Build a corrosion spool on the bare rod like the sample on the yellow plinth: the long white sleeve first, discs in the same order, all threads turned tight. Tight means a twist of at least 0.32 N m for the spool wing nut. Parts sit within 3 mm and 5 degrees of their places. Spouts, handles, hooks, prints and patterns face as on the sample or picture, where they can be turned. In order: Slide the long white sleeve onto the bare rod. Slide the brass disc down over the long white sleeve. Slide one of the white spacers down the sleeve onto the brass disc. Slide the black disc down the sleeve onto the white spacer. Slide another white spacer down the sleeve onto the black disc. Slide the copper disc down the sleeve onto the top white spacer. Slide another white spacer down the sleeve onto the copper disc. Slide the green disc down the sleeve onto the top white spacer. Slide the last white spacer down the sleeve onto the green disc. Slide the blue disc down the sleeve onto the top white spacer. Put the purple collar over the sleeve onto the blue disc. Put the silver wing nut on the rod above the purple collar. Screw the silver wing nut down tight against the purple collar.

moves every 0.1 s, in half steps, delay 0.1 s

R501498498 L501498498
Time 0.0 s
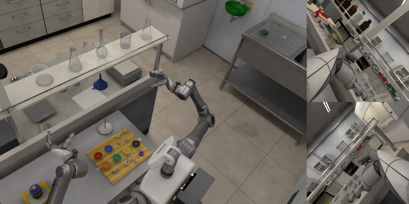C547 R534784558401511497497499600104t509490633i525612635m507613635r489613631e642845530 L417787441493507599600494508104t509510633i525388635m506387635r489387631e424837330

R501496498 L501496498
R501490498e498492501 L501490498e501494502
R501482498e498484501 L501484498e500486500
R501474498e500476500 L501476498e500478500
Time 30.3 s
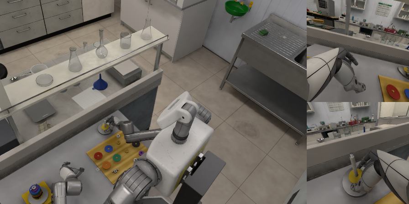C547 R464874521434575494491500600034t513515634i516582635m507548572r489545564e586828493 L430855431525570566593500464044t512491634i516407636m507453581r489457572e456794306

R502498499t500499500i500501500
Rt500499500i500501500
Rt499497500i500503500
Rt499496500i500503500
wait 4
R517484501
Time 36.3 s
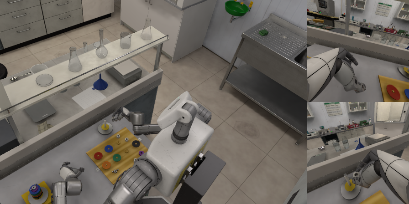C547 R478845520433574495493500600008t516533635i517567635m507548571r489546563e600824499 L430855431525570566593500464044t512491634i516407636m507453581r489457572e456794306

R478498504
hold
hold
hold
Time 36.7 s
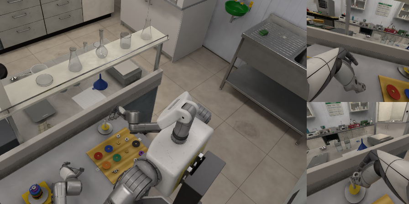C547 R471845521433574495492500600008t516533635i517567635m507548571r489546563e594824501 L430854431525570566593500464044t512491634i516407636m507453581r489457572e456794306

R485502500498500501500
R468506499496500499500
R466506498
R474510497498500501500
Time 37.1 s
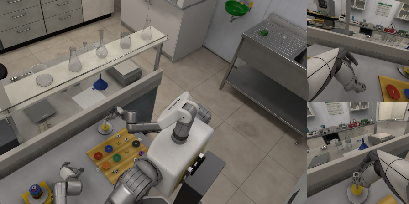C547 R467846521433574493492502600008t516533635i517567635m507548571r489546563e590824500 L430855431525570566593500464044t512491634i516407636m507453581r489457572e456794306

R487514498
R500516500
R504516501
R504516501
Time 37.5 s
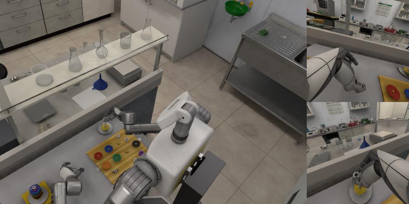C547 R464849521433574493492502600008t516533635i517567635m507548571r489546563e587825499 L430855431525570566593500464044t512491634i516407636m507453581r489457572e456794306

R502522499e500500500
R502530499
R502542499
R504554499
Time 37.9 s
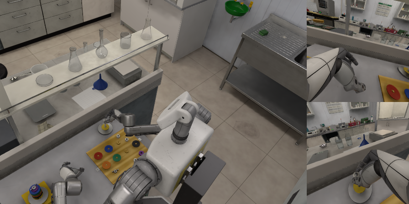C547 R464855521433574493492502600008t516533635i517567635m507548571r489546563e588825498 L430855431525570566593500464044t512491634i516407636m507453581r489457572e456794306

R504558501
R504556501e497504489
R502544499
R502530499t500506499i500496499
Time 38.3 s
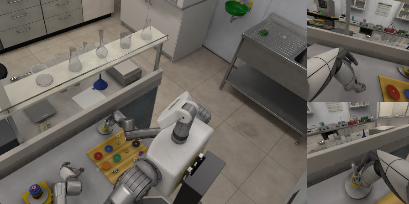C547 R464867521433574493492502600008t516533635i517567635m507548571r489546563e588827494 L430854431525570566593500464044t512491634i516407636m507453581r489457572e456794306

R504516499t500502500i500499500
R504504501t500499500i500501500
hold
Rt500499500
Rt500499500i500501500
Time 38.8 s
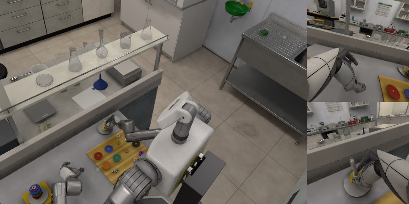C547 R464870521433574493492502600010t515532635i517569636m507548571r489546563e588827493 L430855431525570566593500464044t512491634i516407636m507453581r489457572e456794306

Rt500497500i500503500
Rt500495500i500505500m500500502r500499502
Rt500497500i500503500r500498505
Rm500500502r500499506
Ri499500500m500500502r500499505
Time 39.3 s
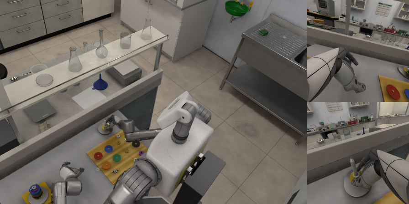C547 R464870521433574493492502600016t515528635i517573636m507548572r489545564e588828493 L430855431525570566593500464044t512491634i516407636m507453581r489457572e456794306

Rm500500502
Rm500500502
Rm500500502r500500501
Rm500500502
R504496501m500500502
R513484502m500500502
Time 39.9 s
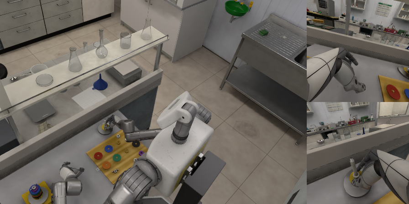C547 R464870521433574493492502600017t515527635i516574636m507547576r489543571e588827493 L430855431525570566593500464044t512491634i516407636m507453581r489457572e456794306

R528472502m500500502
R544460501m500500502
R558452497m500500502e553490517
R571460485t499497500i500504500e566490510
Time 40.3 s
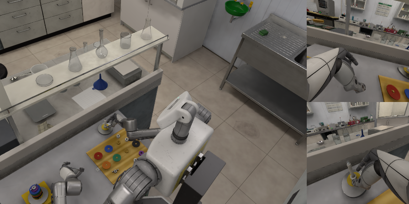C547 R469865521433574493492502600016t515527635i516573636m507547578r489543571e593827494 L430855431525570566593500464044t512491634i516407636m507453581r489457572e456794306

R583474469t499493499i500507500e577494494
R590488458t498490499i500510500e583498477
R592494452t498490500i500510500e584496468
R591498448501500498500t498490500i500510500e583492465
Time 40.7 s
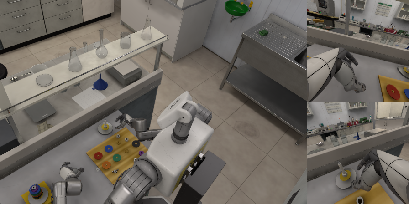C547 R486859516433574493492502600026t514521634i516581636m507547580r489543571e609825493 L430855431525570566593500464044t512491634i516407636m507453581r489457572e456794306

R591500448t499493500i500507500e583488463
R591500450e586484460
R593502449502500499500e585480458
R591504448e585474456
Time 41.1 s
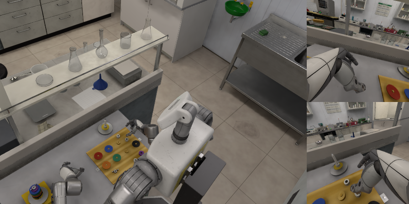C547 R505858505434575494492501600041t512511634i516591636m507547580r489543571e628823485 L430855431525570566593500464044t512491634i516407636m507453581r489457572e456794306

R587510449e580470455
R574526455500500500500e566474455
R556540462e544482460
R527544479e517496474
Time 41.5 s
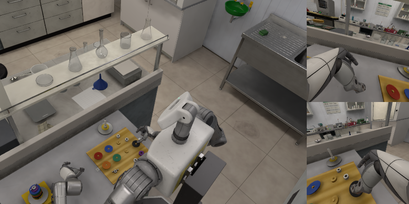C547 R523861495434575495493500600042t512511634i516591636m507547580r489543571e644817476 L430854431525570566593500464044t512491634i516407636m507453581r489457572e456794306

R504538493500500500500e498506486
R498522499
hold
hold
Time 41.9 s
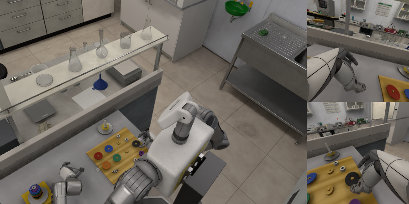C547 R525868492434575495493500600042t512511634i516591636m507547580r489543571e646817472 L430855431525570566593500464044t512491634i516407636m507453581r489457572e456794307

hold
R494510500
R485518500
R483520499
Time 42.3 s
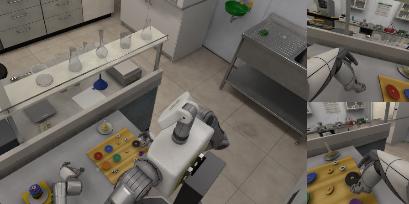C547 R525869492434575495493500600042t512511634i516591636m507547580r489543571e646818471 L430854431525570566593500464044t512491634i516407636m507453581r489457572e456794306

R485518498
R487514498
R489514499
hold
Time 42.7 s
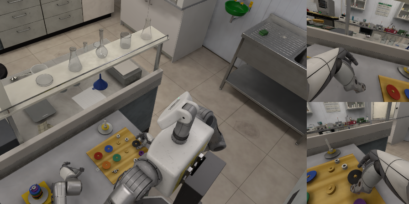C547 R521873492434575495493500600042t512511634i516591636m507547580r489543571e642821470 L430855431525570566593500464044t512491634i516407636m507453581r489457572e456794306

hold
hold
Rt501504500i500498500
Rt501506500i500496500
hold
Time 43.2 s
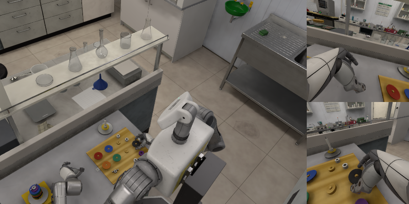C547 R520875492434575495493500600039t512513634i516590636m507547580r489543571e641821470 L430855431525570566593500464044t512491634i516407636m507453581r489457572e456794306

Rt500502500i500496500
Rt500501500i500495500
Rt499496500i500495500
Ri500494500
Rt500502499i501496499
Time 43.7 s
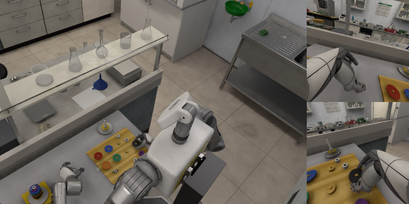C547 R520875492434575495493500600034t513515634i516584636m507547580r489543571e641821470 L430855431525570566593500464044t512491634i516407636m507453581r489457572e456794306

Rt501507499i501495499m500500497r500500497
hold
Rt500506500i500494499m500500496r500500497
Rt500506500m500500497r500500497
